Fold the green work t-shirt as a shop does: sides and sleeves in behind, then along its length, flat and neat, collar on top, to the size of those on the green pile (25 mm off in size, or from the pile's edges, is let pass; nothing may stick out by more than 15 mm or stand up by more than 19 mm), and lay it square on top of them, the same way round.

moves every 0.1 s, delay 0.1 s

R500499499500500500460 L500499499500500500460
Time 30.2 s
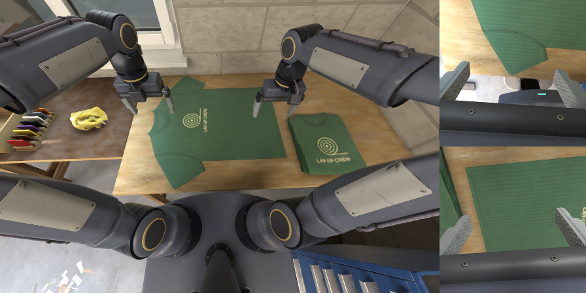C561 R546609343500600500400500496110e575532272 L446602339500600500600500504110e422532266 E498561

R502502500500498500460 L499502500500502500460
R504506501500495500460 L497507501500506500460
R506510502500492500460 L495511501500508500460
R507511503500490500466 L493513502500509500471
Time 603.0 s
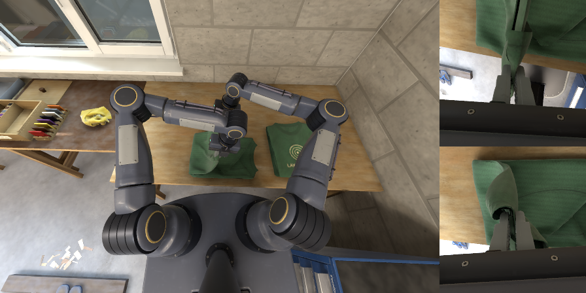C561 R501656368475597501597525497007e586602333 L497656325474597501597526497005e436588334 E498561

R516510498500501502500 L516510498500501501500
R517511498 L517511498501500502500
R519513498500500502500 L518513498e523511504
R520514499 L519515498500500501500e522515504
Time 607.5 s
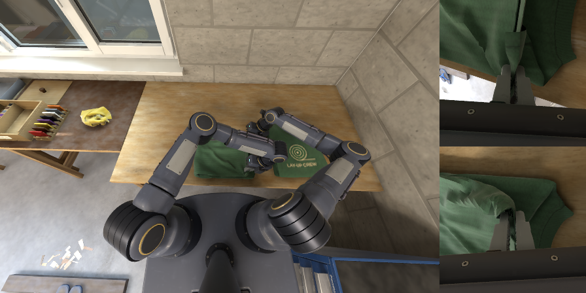C561 R537694368458591501591542497007e613628310 L534694322460592501592540497005e484614330 E498561

R502506500500500502500 L502506498
R501506500500500502500 L502506498500500501500
R501506500 L501506498
R501506500500500501500 L501506498500500501500e505501497
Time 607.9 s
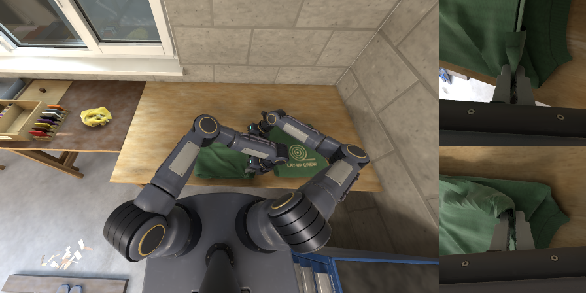C561 R538697368455589501589545497007e614631308 L535697322458591502591542497005e486615329 E498561

R500505500500500502500 L500505499e506498497
R500504500 L500504499e506495497
hold
R499500499
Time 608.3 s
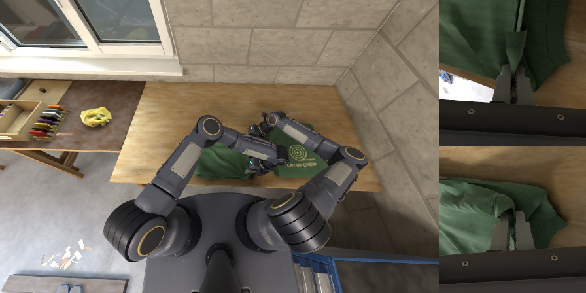C561 R539699369453588501588547497007e613633307 L535699322458591502591542497005e489615328 E498561

hold
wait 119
R499499499501500500521 L499500499500500500522
L499499499
hold
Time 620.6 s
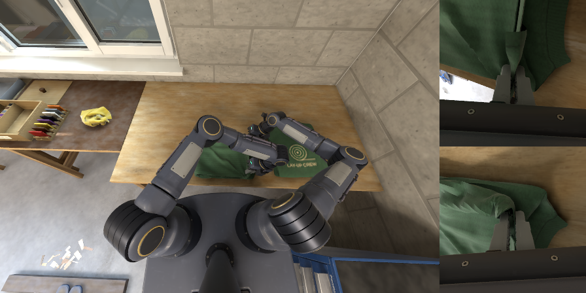C561 R539699368453589501588547497007e614633307 L535699322458591502591542497005e489614328 E498561

hold
hold
hold
hold
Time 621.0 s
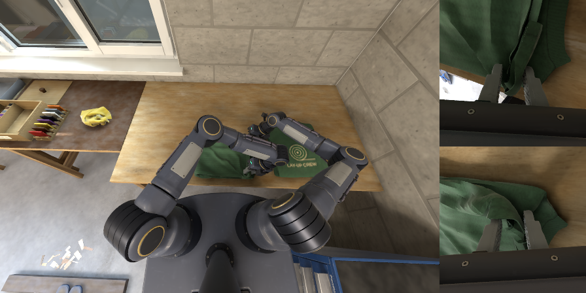C561 R539699368453588502588547497028e614633307 L535699322458591502591542497027e489614328 E498561

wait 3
R500498499 L500499499
hold
R500498500 L500499498
R500499501 L500499498
R501499501500500499500 L501499498500500499500
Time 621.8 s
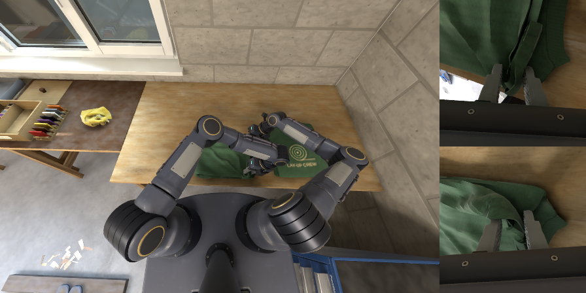C561 R539699369453588502588547497028e614633307 L536699322458591502591542497027e489614328 E498561

R501499501500500498500 L501499498
R502498503500500498500 L501498498500500498500
R502499504500500498500 L502498496
R502499505500501497500 L503499496500500498500
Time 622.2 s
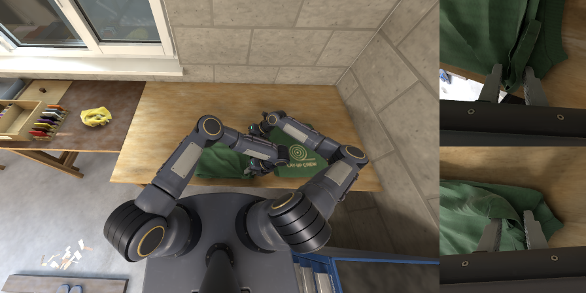C561 R540699370455589502589545497028e613632308 L536699321459591501591541497027e489614328 E498561

R503499506500501496500 L503499495500500498500
R503499507500500496500e495500506 L503499495500500497500
R503498508500500496500e494498508 L503498493500500497500
R504498509500500495500e493495510 L504498493500500496500
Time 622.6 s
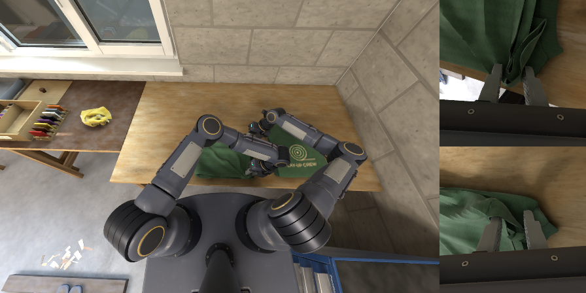C561 R541699373460592502591540497028e612630311 L538699319462593501593538497027e489614328 E498561

R505497509500500495500 L504497493500500496500
R505496507500500494500 L503496495500500495500
R504494505500500493500 L503494497500500494500
R502492503500500492500 L503492498500500493500
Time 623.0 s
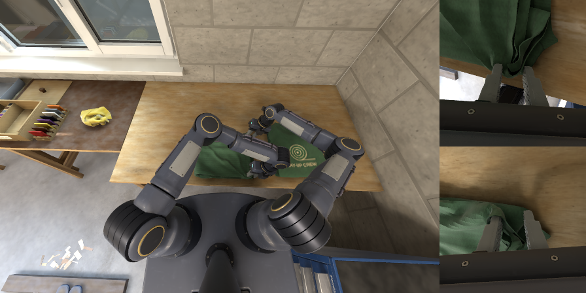C561 R544698377467594501594533496028e609627314 L540698317468595501595532497027e487612329 E498561

R502489502500500491500 L503490498500500492500
R502486500500500490500 L502488499500500492500
R502484499500500491500 L501486499500500492500e483494507
R501483498499500492500 L501483501500500492500e482494507
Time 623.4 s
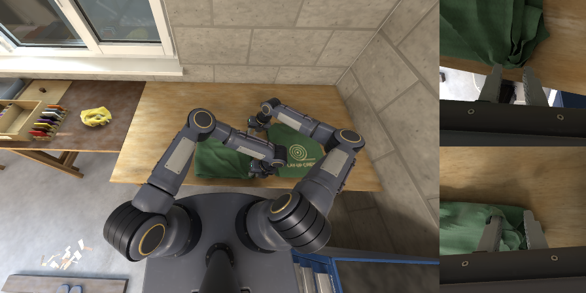C561 R545693378479598501598521496028e606620319 L542694316479598501598521496027e482609331 E498561

R500482495499500493500 L501482504499500493500e483493506
R500479493500500493500 L501479506499500493500e485491505
R500477491500500494500 L500478507500500494500e483491505
R500480491500500495500 L500480507500500495500
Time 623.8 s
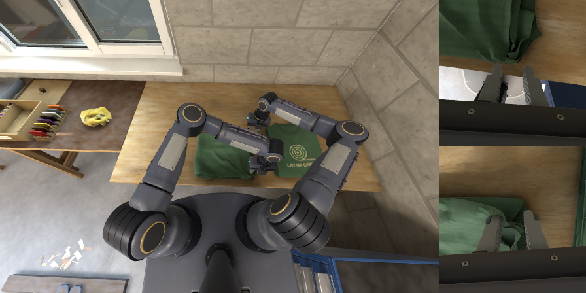C561 R546687377489599500599511496028e605612321 L542687318489599500599511496027e475606334 E498561

R499490494e500496500 L499490504
hold
R499499499
hold
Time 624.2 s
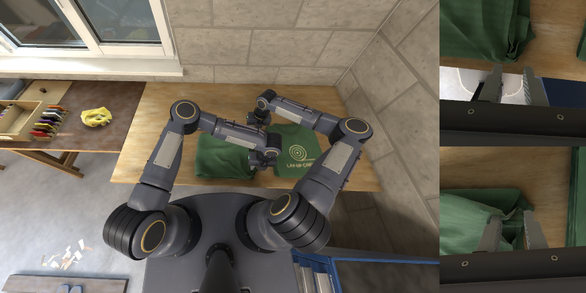C561 R546682374495600500600505496028e605610321 L543682320494600500600506497027e471604335 E498561

hold
hold
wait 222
R499506500500500499500
R499512501500500498500
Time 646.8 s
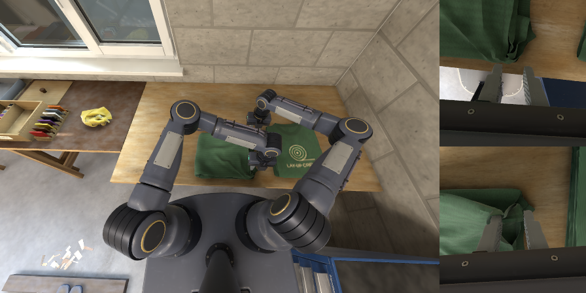C561 R546682374495600500600505496028e605610321 L543682320494600500600506496027e471604335 E498561

R498515502500500498500
R499514501500500497500
R499514500500500497500
R498514500500500497500e495510504
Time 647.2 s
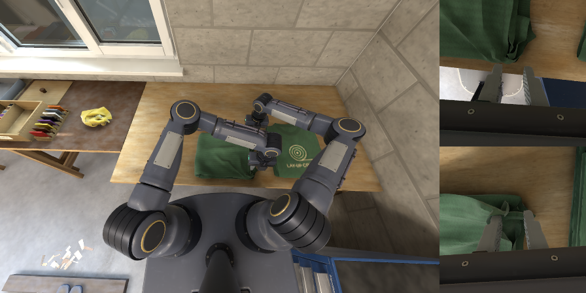C561 R546689375499600500600501496028e602612323 L543682320494600500600506496027e471604335 E498561

R498514501500500497500
R498514501500500496500
R498513501500500495500
R497513500500500495500
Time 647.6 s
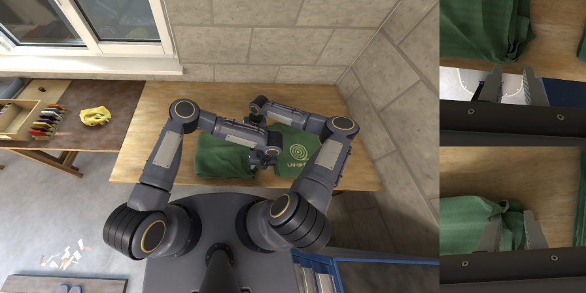C561 R545693376504600500600496496028e599613325 L543679320494600500600506496027e471603335 E498561

R497509499500500495500
R497506499501500495500
R497504499500500495500
R497503499500500496500
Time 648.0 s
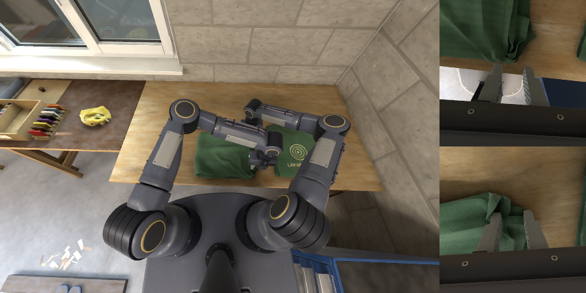C561 R544697376510599500599490496028e595614328 L543680320494600500600506496027e471603335 E498561

R497502499500500496500
R496501498500500495500
R495498498500500495500
R495496498500500495500e490501505
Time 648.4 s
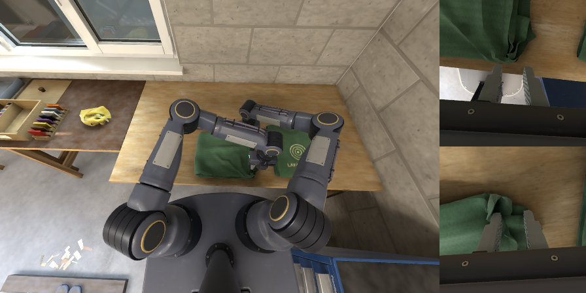C561 R543698376518598499598482496028e591614331 L543680320494600500600506496027e471603335 E498561

R495494497500500495500
R495494496500500496500
R494493496
R494490497500500499500
